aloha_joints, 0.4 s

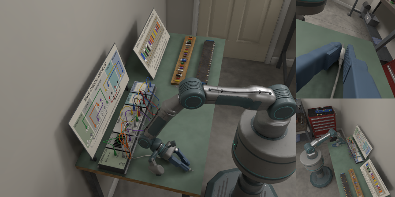R joints -22 71 81 29 90 5, 373 265 21, -90 17 -41, 12 98 15, 10. Torso joints 267. Base. Camera 252 995 1328, 26 -63 -73, -94 -33 -5
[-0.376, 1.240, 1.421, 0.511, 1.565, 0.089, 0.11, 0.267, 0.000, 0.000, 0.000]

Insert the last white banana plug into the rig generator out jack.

[-0.435, 1.031, 1.536, 0.417, 1.467, 0.185, 0.00, 0.267, 0.000, 0.000, 0.000]
